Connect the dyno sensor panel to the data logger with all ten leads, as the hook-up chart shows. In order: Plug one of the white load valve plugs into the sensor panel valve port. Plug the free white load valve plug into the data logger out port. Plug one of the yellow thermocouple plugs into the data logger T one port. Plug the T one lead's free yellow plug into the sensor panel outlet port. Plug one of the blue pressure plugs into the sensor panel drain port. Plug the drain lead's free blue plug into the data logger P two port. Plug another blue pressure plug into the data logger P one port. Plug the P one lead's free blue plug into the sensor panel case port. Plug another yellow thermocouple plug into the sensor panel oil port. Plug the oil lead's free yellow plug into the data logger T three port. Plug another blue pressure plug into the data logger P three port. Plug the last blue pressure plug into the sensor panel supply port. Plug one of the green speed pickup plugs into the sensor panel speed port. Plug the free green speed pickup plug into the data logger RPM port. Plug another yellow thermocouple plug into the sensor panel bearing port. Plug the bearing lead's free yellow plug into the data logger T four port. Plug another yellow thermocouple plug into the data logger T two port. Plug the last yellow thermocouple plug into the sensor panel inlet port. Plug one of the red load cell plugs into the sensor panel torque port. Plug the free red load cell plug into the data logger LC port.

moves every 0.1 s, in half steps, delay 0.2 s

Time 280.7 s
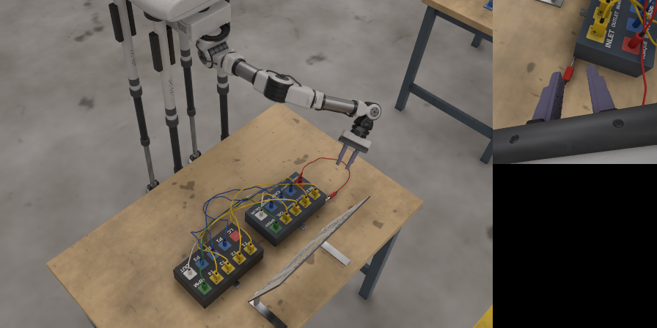C550 R598876566455562436411475538029e538814608

R498566484481522485500
R496556485490510493500
R494542489
R496524493500500500500
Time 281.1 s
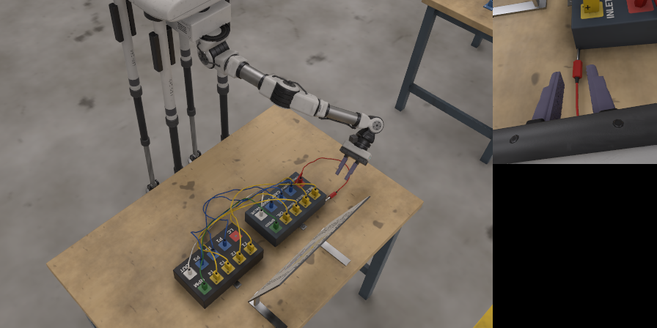C550 R599889564449557436421499562029e544826614

hold
hold
hold
hold
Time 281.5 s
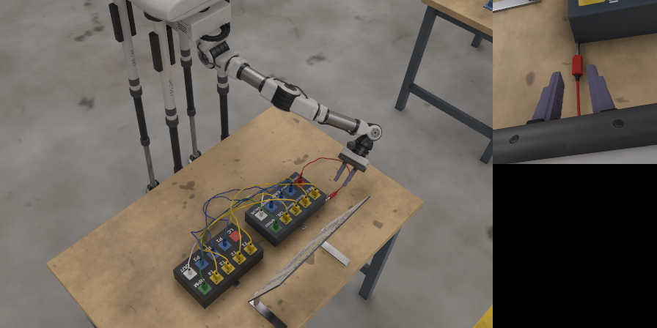C550 R598894562448557436422500563029e545831615

R493508496500494500510
R489516492500488500500
R483522486500480500500
R486524483501476499500
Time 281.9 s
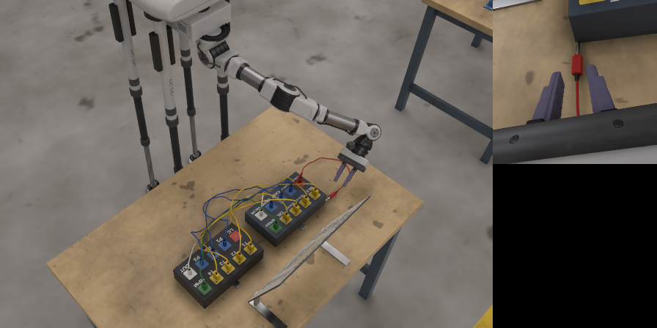C550 R597895562450557435421500561029e544830614

R483528480501476499500
R483530478500478500500
R486528480500486500500
R490522482
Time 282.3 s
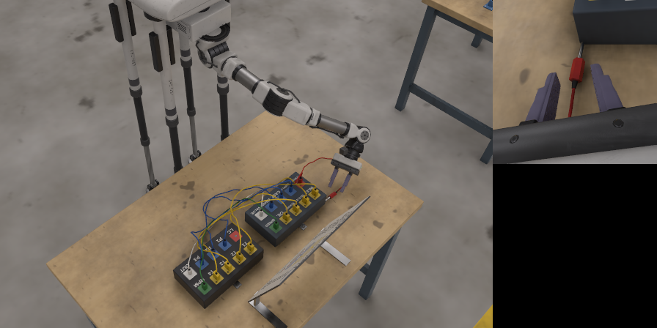C550 R594901558461558428412500548039e537828606

R493516487
R494512489
R496508493
R496508493
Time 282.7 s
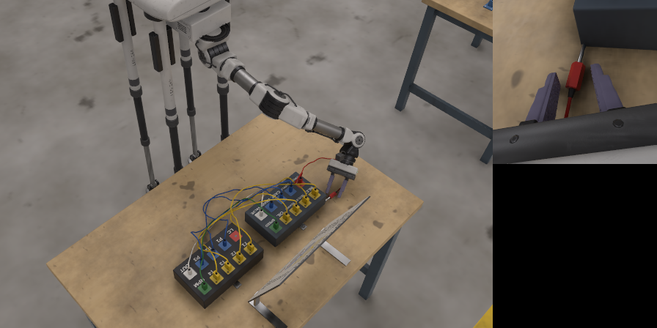C550 R592904555464557427410500544039e533829603

R496510493500500500461
hold
hold
hold
hold
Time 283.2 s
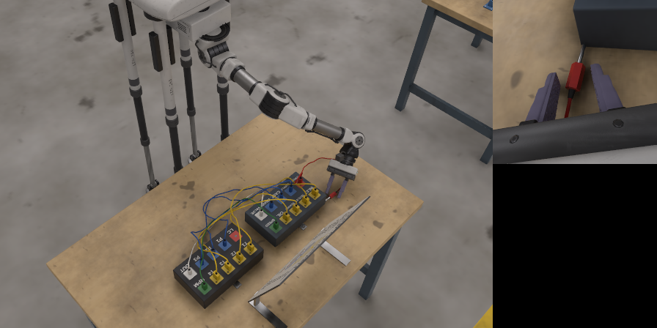C550 R592905555464557427410500544039e533829604

hold
hold
hold
hold
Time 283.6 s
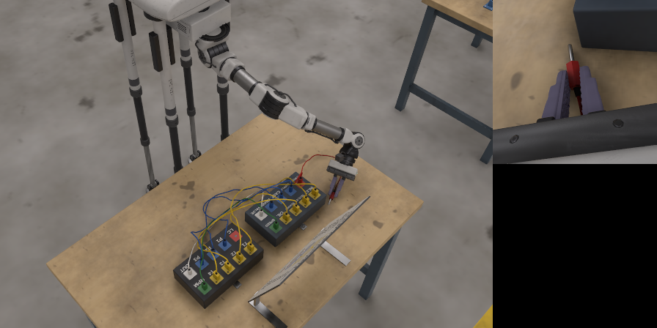C550 R592905554464557426410500544014e533829603

hold
R500484503
R502458510
R496424510
R487404504501498499500
R474390492508494491500
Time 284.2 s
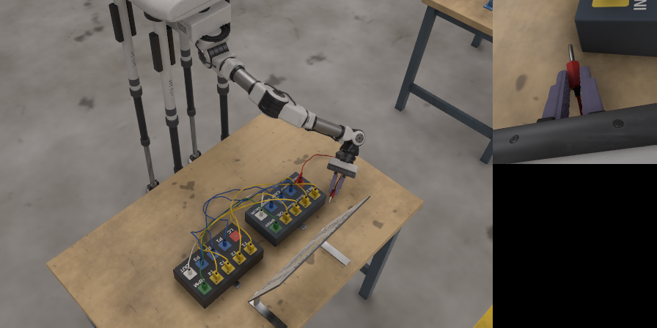C550 R592900555464558427410500544014e532826602

R464388482517488483500
R453392471525482474500
R446400467529478470500
R441412460533478466500
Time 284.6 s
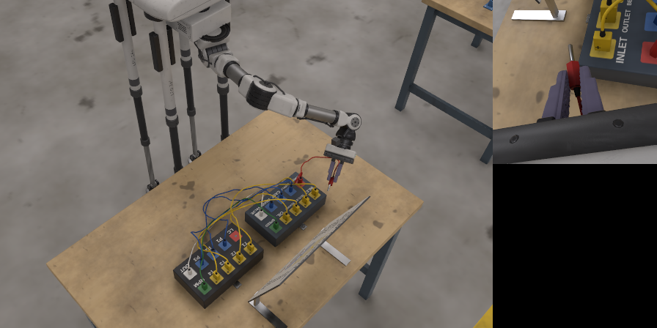C550 R586878554473565429408504539014e521810596

R440422459535478461500
R437430456536484457500
R434436456536490451500
R434444456537500450500
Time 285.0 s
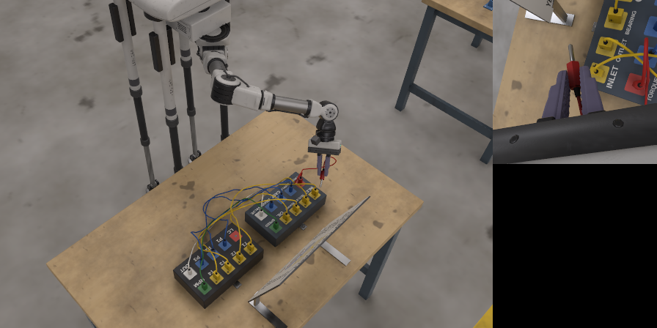C550 R575862546501583444406520527014e490796588

R434450453540508450500
R434456453544516451500
R431464453546520455500
R429468453547524460500
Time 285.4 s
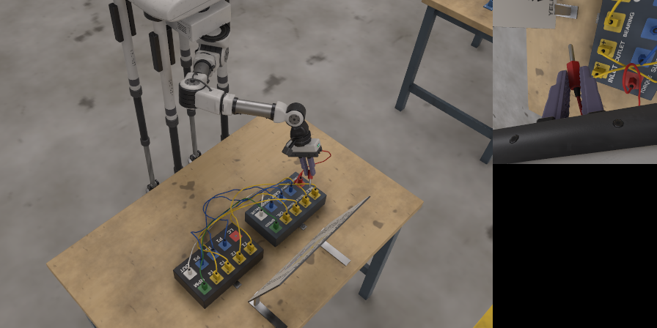C550 R562851537530590467417541537014e461800587

R427472452549528464500
R424478449550532468500
R423484447549534475500
R418490443546538484500
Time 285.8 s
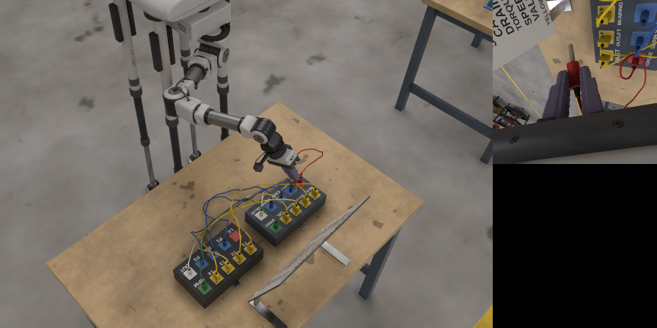C550 R549845529549586487436546561014e447811588

R414496439544542489500
R408506436540546494500
R406518434535546498500
R406532434533544501500
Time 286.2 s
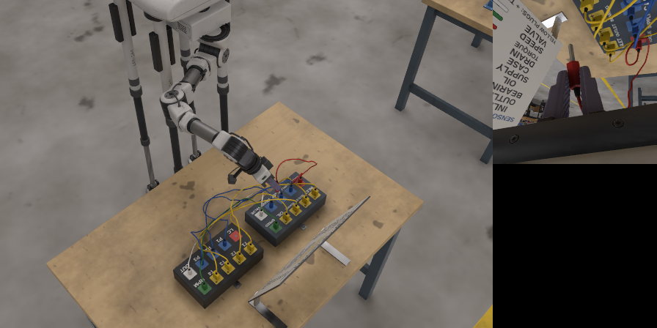C550 R531843517559581500465525590014e445815588

R408544434530540501500
R417562439524532501500
R428578447516524501500
R451586464507512501500
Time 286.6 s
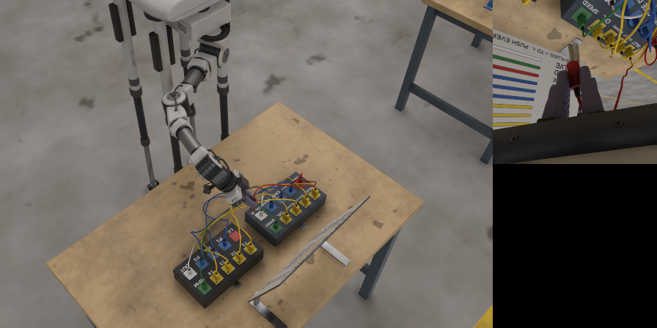C550 R512849503560580501493504600014e446816588

R471584478501504501500
R487578490
R494572497
R494564506
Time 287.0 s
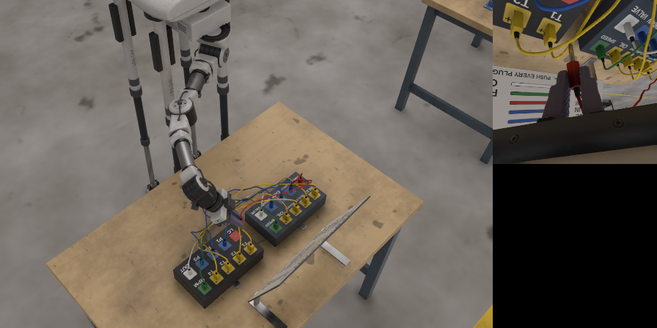C550 R503866497559580500501499600014e451823586

R487556513
R481536520
R479514522
R485500516
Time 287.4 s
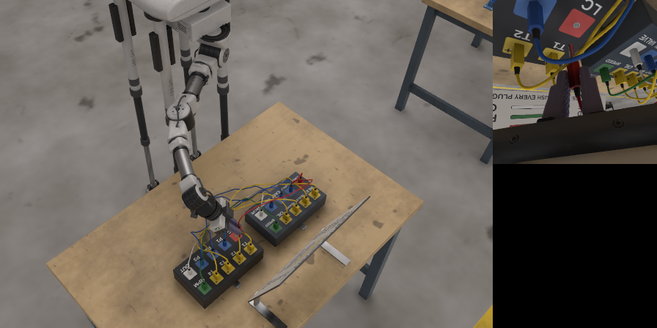C550 R501877498559581500501499600014e449830587

hold
hold
hold
hold
